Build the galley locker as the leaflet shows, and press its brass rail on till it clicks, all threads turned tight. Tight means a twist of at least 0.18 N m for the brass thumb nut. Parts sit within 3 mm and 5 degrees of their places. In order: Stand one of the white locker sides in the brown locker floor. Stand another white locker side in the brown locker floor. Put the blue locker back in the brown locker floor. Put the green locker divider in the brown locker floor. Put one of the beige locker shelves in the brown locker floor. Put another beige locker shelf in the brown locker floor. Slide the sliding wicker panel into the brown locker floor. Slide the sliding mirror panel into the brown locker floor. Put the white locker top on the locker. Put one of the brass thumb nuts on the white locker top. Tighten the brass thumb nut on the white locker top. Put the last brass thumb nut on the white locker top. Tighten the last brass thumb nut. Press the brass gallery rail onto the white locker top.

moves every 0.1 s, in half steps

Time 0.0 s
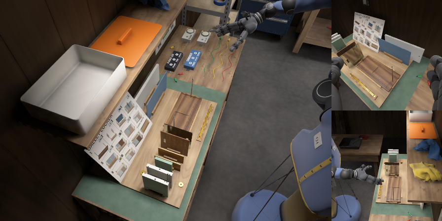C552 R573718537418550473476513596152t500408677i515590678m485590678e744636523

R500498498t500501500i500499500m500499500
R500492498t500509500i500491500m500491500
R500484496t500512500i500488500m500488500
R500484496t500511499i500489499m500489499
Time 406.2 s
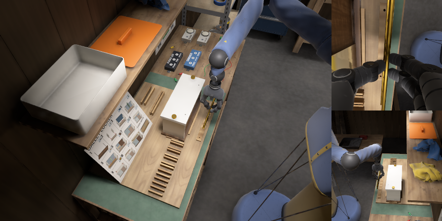C552 R555785475502600499593498463002t500487676i515512677m485511678e615658553

R492394500
R484402503e512448497
R470422508e501436486
R455446516e491442482
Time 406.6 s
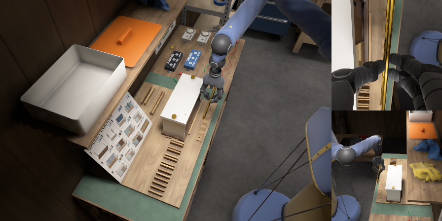C552 R551766476502600499593497463002t500487676i515512677m485511678e617646552

R437478521500500498500e479470481
R427502526500502498500
R428516528500502498500
R437516527
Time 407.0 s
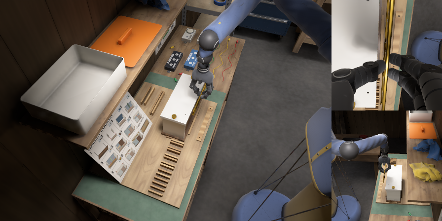C552 R537765482505600499592495462002t500487676i515512677m485511678e611643548

R451514520
R467510510
R484502503
hold
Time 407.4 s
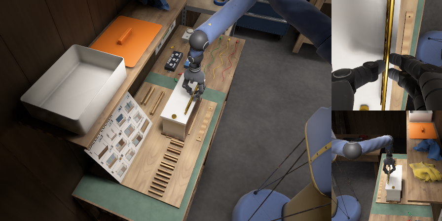C552 R529768486505600499592495462002t500487676i515512677m485511678e607645546

R502496496500500500500
R502496496500500500500
R502496498
hold
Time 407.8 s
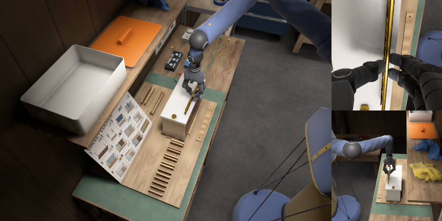C552 R529768486504600499592495462002t500487676i515512677m485511678e607645546

hold
R500500498
R500502498500498502500
R500504498
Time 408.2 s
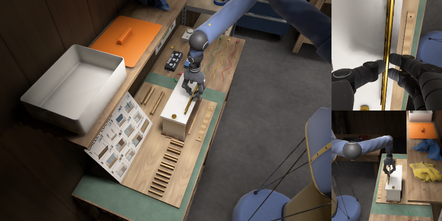C552 R529769486504600499593496463002t500487676i515512677m485511678e607645546

R502502498
R502500496
hold
hold
hold
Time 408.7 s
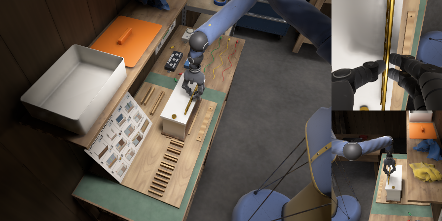C552 R529769486504600499593496463002t500487676i515512677m485511678e608646546

Rt500525487i500480490m500479489
R502498498
R502500498
hold
R502498496
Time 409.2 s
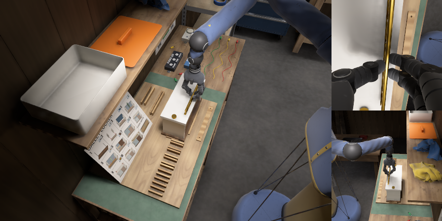C552 R529770486504600498593496463001t500487676i515512677m485511678e608646546

R502498496
R502500496e496500498
R502500498
hold
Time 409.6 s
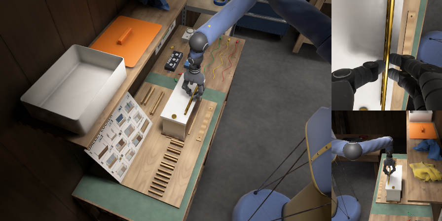C552 R529771486504600499593496463001t500487676i515512677m485511678e607645546

R502498498
R502498496
R502500496
R502500496
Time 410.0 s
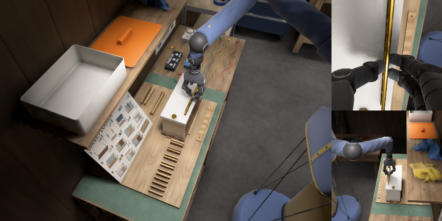C552 R529771486504600498593496463001t500487676i515512677m485511678e607646546

R502500498
hold
hold
R502500498
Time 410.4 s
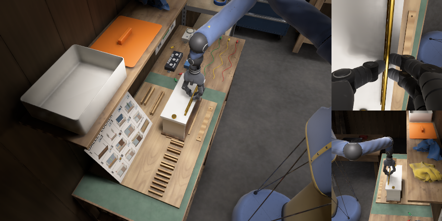C552 R529772486504600499593496463001t500487676i515512677m485511678e607646546

hold
R502502496
R502502498
R502504498
R502506498
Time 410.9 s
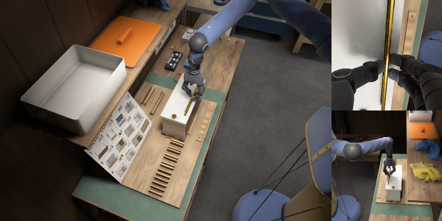C552 R529772486504600499593496463001t500487676i515511677m485511677e607646546

hold
hold
R502502498
R502500498
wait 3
R502498498
R502496498
hold
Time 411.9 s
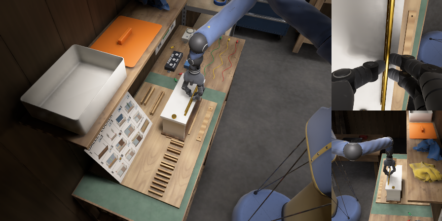C552 R529772486504600498593496463001t500487676i515512677m485511677e607646546

R502494498
hold
R502492498
hold
R502490498
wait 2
R502496498
hold
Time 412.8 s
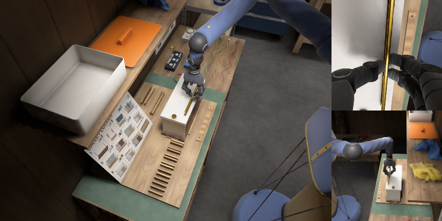C552 R529772486504600499593496463002t500487676i515512677m485511677e607646546

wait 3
R502496498
hold
hold
Rt500518492i500486494m500485494
Rt500505498i500496498m500495498
Rt500499500i500501500m500501500
Rt500498500i500502500m500502500
Rt500497500i500503500m500503500
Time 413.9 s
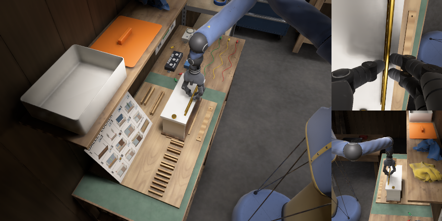C552 R529772486504600498593496463007t500485676i515514678m485514678e607646546

Rt500496500i500504500m500504500
Rt500487500i500513500m500513500
Rt500480500i500520500m500520500
hold
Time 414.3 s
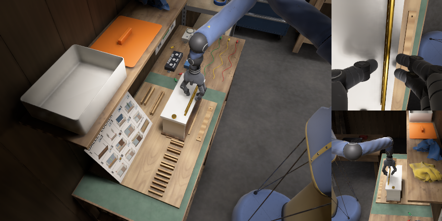C552 R529772486504600498593496463038t500468677i515529678m485529678e607646546

hold
hold
hold
R502492496
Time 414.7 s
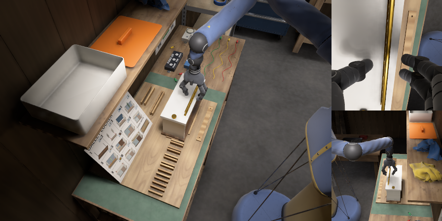C552 R529772486504600499593496463050t500463676i515535678m485535678e607646546

R502470496
R504442496
R512420493502500502500
R529414487504500506500e535462512
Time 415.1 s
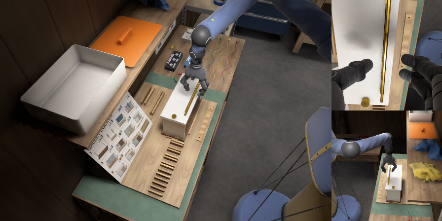C552 R530760485502600499593498463050t500463676i515536678m485535678e610642547

R551418477507500514500e553466523
R570430469509500520500e563466525
R572444470509500522500e563452519
R564454471507500518500e550456511
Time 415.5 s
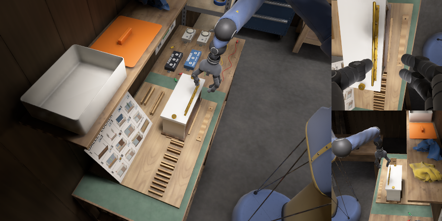C552 R543746480487599505592514463050t500463676i515536678m485535678e622633551

R549464476505500514500e536478508
R533476482504500508500e526492509
R516488491502500504500
hold
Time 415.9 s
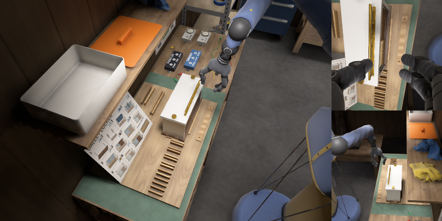C552 R548742478481598508591521464050t500463676i515536678m485535678e627628552

hold
hold
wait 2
R502496494
hold
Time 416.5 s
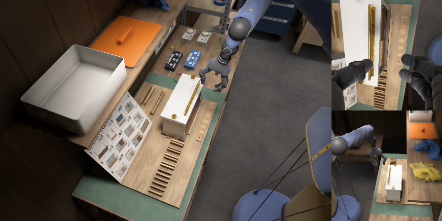C552 R548742478481598508591520464050t500463676i515536678m485535678e627628552

hold
hold
hold
hold
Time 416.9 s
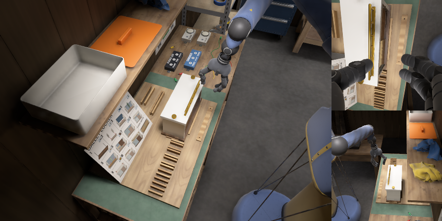C552 R548742477481598508591520464050t500463676i515536678m485535678e627628552

hold
hold
hold
hold
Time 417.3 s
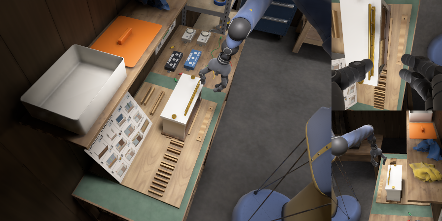C552 R548742477481598508591520464050t500463676i515536678m485535678e627628552

done
